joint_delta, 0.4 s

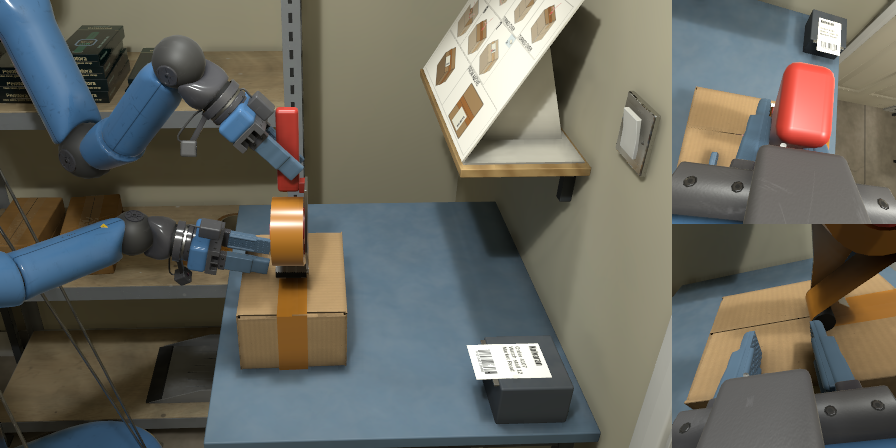R joints -50 -4 87 -79 -49 88, 503 36 130, 97 2 -22, 2 -100 0, 50. L joints -34 18 119 -20 -95 27, 562 -16 335, 71 -7 -70, 1 -99 10, 26. Torso joints 754. Base. Camera 617 -993 834, 1 85 -53, 100 -1 1

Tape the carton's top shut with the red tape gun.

R503501493513503495500 L679423593696537463474 B500500500
